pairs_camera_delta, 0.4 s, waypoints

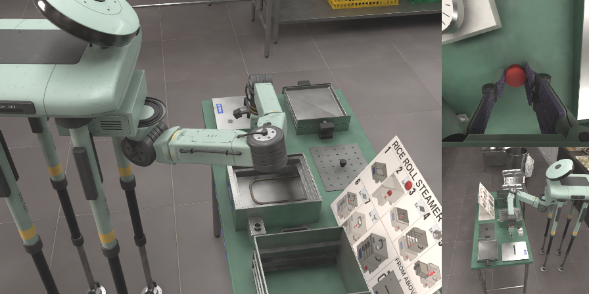R 127 -11 1696, 1 76 65, 13 -65 75, 31. Base. Camera 1125, -1 -76 -65

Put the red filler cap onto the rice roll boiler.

position x=+0 y=-3 z=-3 grip=-31 | base forward=+0 left=+0 turn_left=+0.0
